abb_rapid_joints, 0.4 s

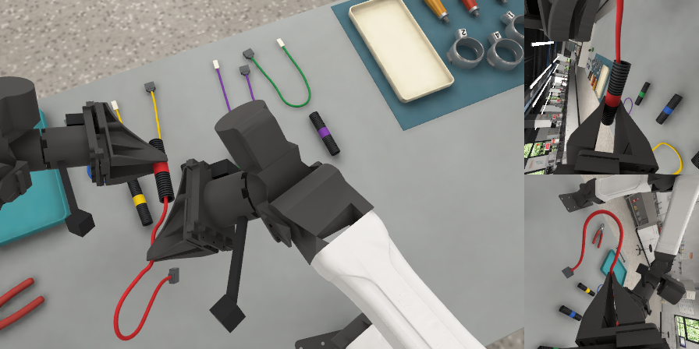R joints 25 -17 110 45 40 61, 247 -41 275, 6 88 -48, 23 45 86, 3. L joints 27 17 96 14 37 70, 388 -50 222, 7 -93 -36, -20 34 -92, 20. Camera 154 -147 760, 32 -8 -94, -22 -98 1
T_ROB_R: MoveAbsJ [25.1,-16.9,110.1,44.7,40.0,60.9], vmax, fine, tool0;
T_ROB_R: g_MoveTo 3.3;
T_ROB_L: MoveAbsJ [27.3,16.7,95.7,14.0,37.1,69.5], vmax, fine, tool0;
T_ROB_L: g_MoveTo 20.5;

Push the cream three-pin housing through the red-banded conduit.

T_ROB_R: MoveAbsJ [28.4,-12.8,103.2,58.5,49.2,53.0], vmax, fine, tool0;
T_ROB_R: g_MoveTo 0.0;
T_ROB_L: MoveAbsJ [27.3,16.7,95.7,13.9,37.1,69.5], vmax, fine, tool0;
T_ROB_L: g_MoveTo 15.9;
